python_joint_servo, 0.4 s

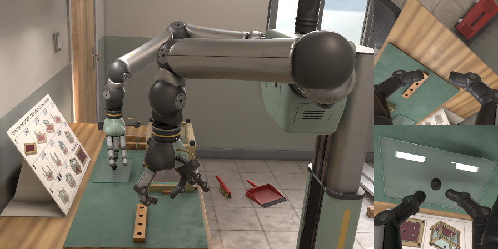R joints 99 22 -124 73 -63 16 37, 629 -201 74, 1 -1 -100, -26 97 -1, 29, tips 0 -25 145, 23 99 133, 0 22 146, -23 102 129. L joints 130 65 -129 114 -82 14 -11, 457 386 219, 0 -1 -100, 82 57 0, 34, tips 0 27 129, 23 -102 129, 0 -25 131, -23 -100 131. Torso joints 791. Base. Camera 476 1161 656, -7 -95 -32, -100 6 5
right.servo_j([1.724, 0.383, -2.166, 1.268, -1.094, 0.277, 0.653])
right.gripper.move(0.029)
right.move_thumb(0.000, -0.025, 0.145)
right.move_index(0.023, 0.099, 0.133)
right.move_middle(0.000, 0.022, 0.146)
right.move_ring(-0.023, 0.102, 0.129)
left.servo_j([2.270, 1.131, -2.248, 1.987, -1.426, 0.245, -0.184])
left.gripper.move(0.034)
left.move_thumb(0.000, 0.027, 0.129)
left.move_index(0.023, -0.102, 0.129)
left.move_middle(0.000, -0.025, 0.131)
left.move_ring(-0.023, -0.100, 0.131)
torso.move(0.791)
base.move(0.000, 0.000, 0.000)

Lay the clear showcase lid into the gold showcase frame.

right.servo_j([1.673, 0.367, -2.172, 1.228, -1.064, 0.260, 0.644])
right.move_index(0.023, 0.103, 0.129)
right.move_middle(0.000, 0.023, 0.146)
left.move_ring(-0.023, -0.104, 0.128)
